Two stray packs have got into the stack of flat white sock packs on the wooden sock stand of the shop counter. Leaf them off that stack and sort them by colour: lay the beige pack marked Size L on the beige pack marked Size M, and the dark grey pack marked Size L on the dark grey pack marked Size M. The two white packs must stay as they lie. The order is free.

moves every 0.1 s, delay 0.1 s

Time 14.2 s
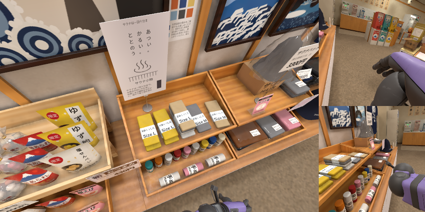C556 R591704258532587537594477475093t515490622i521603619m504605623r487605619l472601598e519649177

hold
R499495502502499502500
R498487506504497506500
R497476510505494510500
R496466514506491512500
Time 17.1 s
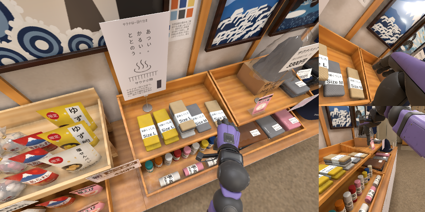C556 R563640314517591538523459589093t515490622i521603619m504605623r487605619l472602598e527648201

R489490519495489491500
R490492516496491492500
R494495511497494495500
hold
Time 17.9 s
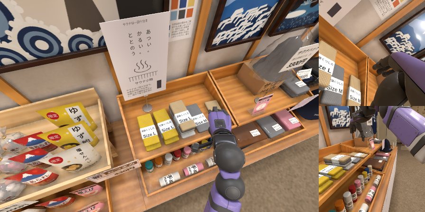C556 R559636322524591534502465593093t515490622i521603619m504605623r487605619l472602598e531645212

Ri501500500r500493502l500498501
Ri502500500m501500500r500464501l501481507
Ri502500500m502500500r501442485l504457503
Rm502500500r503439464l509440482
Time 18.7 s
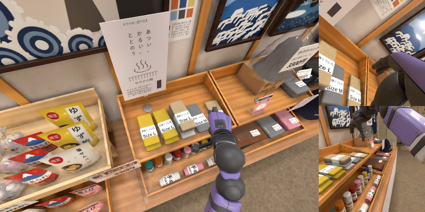C556 R559636322524591534502464593093t515490622i523603619m506605623r491532582l481534574e531645212

Rr500499498l501499498 B500498502
Rr500500498 B500494508
B500488515
B500481523
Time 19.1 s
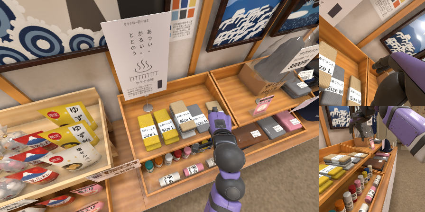C556 R559636322524591534502464593093t515490622i523603619m506605623r491531579l481532571e531645212

B499475530
B498469538
B498463544
B496457550
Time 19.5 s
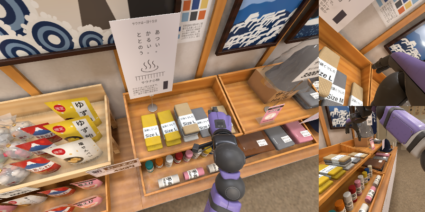C555 R554640328523591534500465593093t515490622i523603619m506605623r492532578l481532571e527649217

B493452556
R500500500 B491447561
B488442566
B483439569
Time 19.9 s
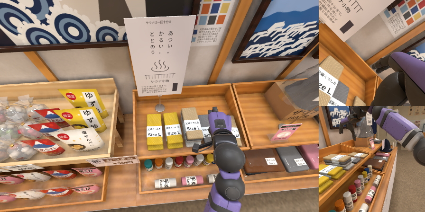C555 R559641325523591535500464593093t515490622i523603619m506605623r492532578l481532571e531650214

B479437572
B475435575
B471435576
B466436577
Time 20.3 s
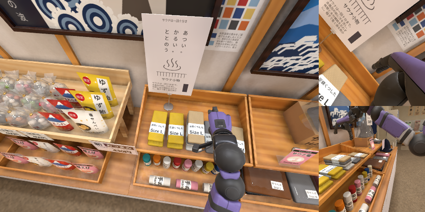C556 R555636321524591534501465593093t515490622i523603619m506605623r492532578l481532571e525646211

B463439577
B460442576
B458446574
B457450572
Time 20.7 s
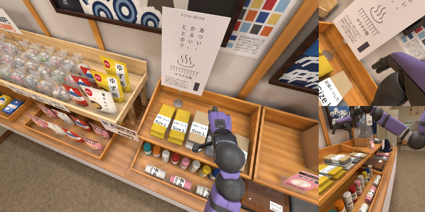C556 R555636319523591535499465594093t515490622i523603619m506605623r492532578l481532571e528646210

B457456569
B457461565
B459466560
B462472555
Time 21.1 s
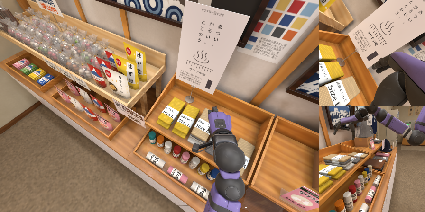C555 R556636321524591534500465594093t515490622i523603619m506605623r492532578l481532571e529645212

B466477549
B470481543
B474485537
B479489530
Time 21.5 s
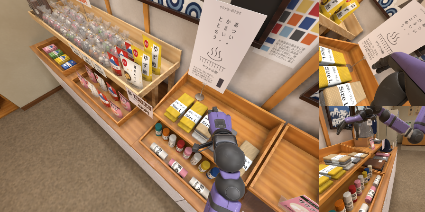C556 R557638319524591534502465593093t515490622i523603619m506605623r492532578l481532571e528647210

B484492522
B489495514
B495498507
hold
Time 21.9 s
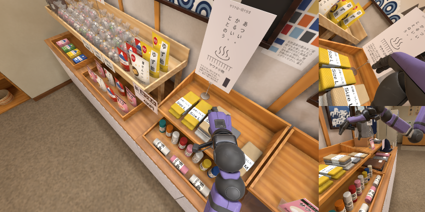C556 R554641325524591534502465593093t515490622i523603619m506605623r492532578l481532571e526650215

hold
hold
hold
R502503503498497497500
R505507507495495494500
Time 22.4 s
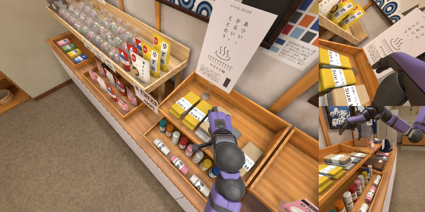C556 R554641325524591534502464593093t515490622i523603619m506605623r492532578l481532571e526650215

R507510510493493492500
R507512512492491491500
R509512513490490490500
R508512513489490490500
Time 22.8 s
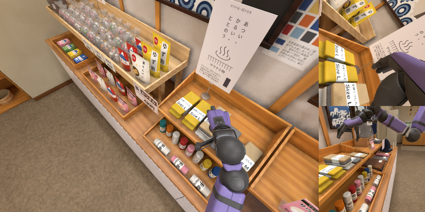C556 R557645329531591528489474596093t515490622i523603619m506605623r492532578l481532571e529648221

R507512512489490491500
R507512511489490492500
R508511512490489493500
R508512512490488493500
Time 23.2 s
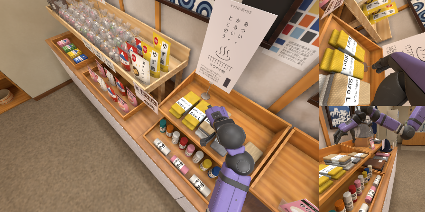C556 R561650333541590518472493596093t515490622i523603619m506605623r492532578l481532571e534643230

R509514513492487494500
R509515513494486495500
R511514513497484498500
R511514513500484501500
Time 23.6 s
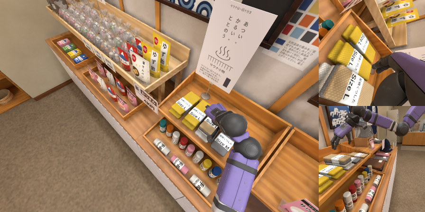C556 R565656339546587516454508588093t515490622i523603619m506605623r492532578l481532571e540637238

R511512511502485504500
R508511508503487506500
R508508507503491506500
R505506505501494505500
